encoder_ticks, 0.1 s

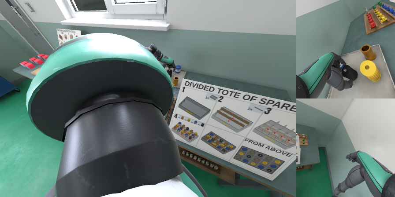R joints 10 124 32 102 117 -79 28, 418 -310 527, 0 0 -100, 100 0 0, 96, tips 15 -12 123, 21 106 124, 4 106 125, -13 107 122, -28 104 102. L joints 18 80 -35 47 -31 52 94, 414 671 51, 17 -5 -99, -94 31 -17, 35, tips 15 -12 124, 15 -81 125, 7 -43 74, -10 -40 66, -21 -39 59. Torso joints 282. Base. Head 71 48. Camera 63 74 532, 15 63 -76, 94 -33 -8
2160,3458,2408,3213,3374,1147,2366,96,15,-12,123,21,106,124,4,106,125,-13,107,122,-28,104,102,2256,2963,1653,2586,1698,2640,3119,35,15,-12,124,15,-81,125,7,-43,74,-10,-40,66,-21,-39,59,282,0,0,2048,2852,2598

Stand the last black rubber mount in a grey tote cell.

2159,3458,2408,3213,3375,1147,2367,96,15,-12,123,21,106,124,4,106,125,-13,107,122,-28,104,102,2259,2962,1652,2584,1695,2641,3120,32,15,-15,124,15,-78,125,6,-44,73,-10,-40,66,-21,-39,59,282,0,0,2048,2852,2598
